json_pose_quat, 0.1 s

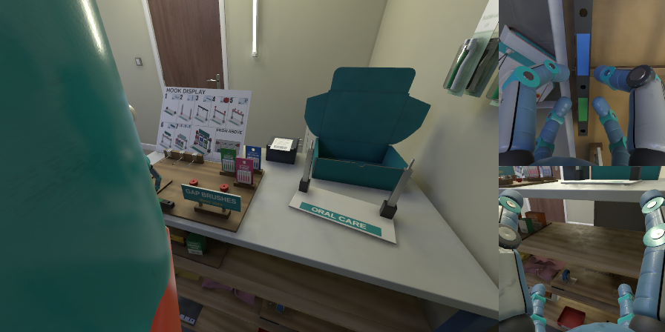R 301 -62 815, 48 88 5, 62 -30 -73, 126, tips 0 -73 123, 72 0 123, 0 72 123, -72 0 123. L 97 589 897, 1 0 -100, 12 99 1, 36, tips 0 25 123, 25 0 123, 0 -25 123, -25 0 123. Base. Head 57 30. Camera 124 76 1226, 47 73 -50, 84 -54 0
{"right": {"position": [0.301, -0.062, 0.815], "rotation": [0.587, -0.683, -0.087, -0.426], "gripper": 0.126, "thumb": [0.000, -0.073, 0.123], "index": [0.072, 0.000, 0.123], "middle": [0.000, 0.072, 0.123], "ring": [-0.072, 0.000, 0.123]}, "left": {"position": [0.097, 0.589, 0.897], "rotation": [0.004, 0.058, 0.998, 0.003], "gripper": 0.036, "thumb": [0.000, 0.025, 0.123], "index": [0.025, 0.000, 0.123], "middle": [0.000, -0.025, 0.123], "ring": [-0.025, 0.000, 0.123]}, "base": [0.000, 0.000, 0.000], "head": [0.998, 0.527]}

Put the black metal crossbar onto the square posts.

{"left": {"position": [0.097, 0.589, 0.883], "rotation": [0.004, 0.059, 0.998, 0.003], "thumb": [0.000, 0.024, 0.123], "index": [0.026, 0.000, 0.123]}, "head": [0.996, 0.527]}
